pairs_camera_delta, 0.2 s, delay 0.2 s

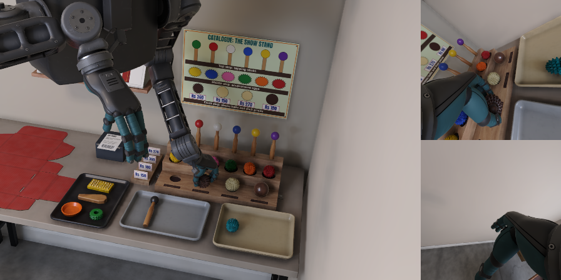R -165 -2 932, -7 84 53, 68 43 -60, 96, tips 15 -12 123, 21 106 124, 4 106 125, -13 107 122. L -25 149 1773, -18 73 66, -84 24 -49, 48, tips 16 -17 125, 22 -80 126, 4 -80 126, -10 -40 66. Base. Camera 1170, 7 -85 -53

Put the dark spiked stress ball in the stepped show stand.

R: position x=+0 y=+0 z=+0 | L: position x=-74 y=-41 z=+53 rotation rx=-0.7 ry=+8.9 rz=+5.5 grip=-15 thumb thumb_x=+0 thumb_y=-7 thumb_z=-1 index index_x=+0 index_y=+4 index_z=+0 middle middle_x=+0 middle_y=+3 middle_z=-1 ring ring_x=+0 ring_y=+0 ring_z=+1 | base forward=+0 left=+0 turn_left=+0.0
